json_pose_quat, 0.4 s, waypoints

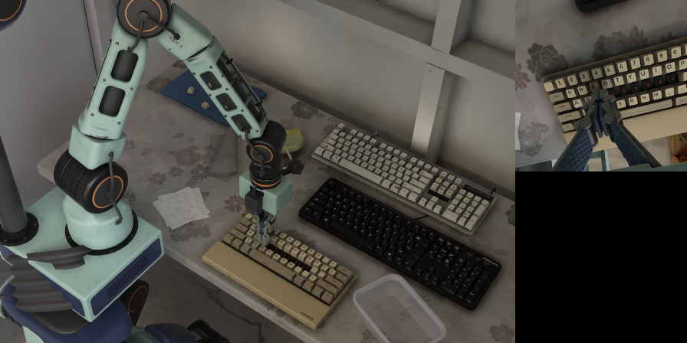R 272 -239 45, 0 0 -100, 0 -100 0, 0. Base. Camera -599 -873 1332, 56 42 -71, 60 -80 0
{"arm": {"position": [0.272, -0.239, 0.045], "rotation": [0.002, -1.000, 0.001, 0.001], "gripper": 0.000}, "base": [0.000, 0.000, 0.000]}

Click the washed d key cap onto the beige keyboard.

{"arm": {"position": [0.289, -0.218, 0.066], "rotation": [0.002, -1.000, -0.011, 0.001], "gripper": 0.023}}
